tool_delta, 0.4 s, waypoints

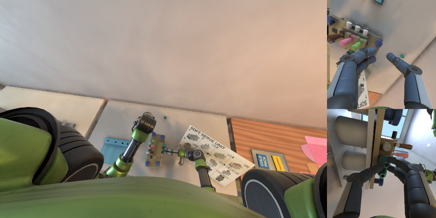R 19 860 148, -99 -2 16, -2 -96 -26, 6, tips 0 -3 141, 12 21 147, -12 19 147. L -94 704 274, 0 100 1, -18 -1 98, 22, tips 0 20 146, 12 -19 146, -12 -19 147. Base. Camera 975, 0 86 51, 100 0 0

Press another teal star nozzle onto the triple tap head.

R502496512502500500494t500514493i500477491m500476490 L500500500t500500500i500500500m500500500 B500500500
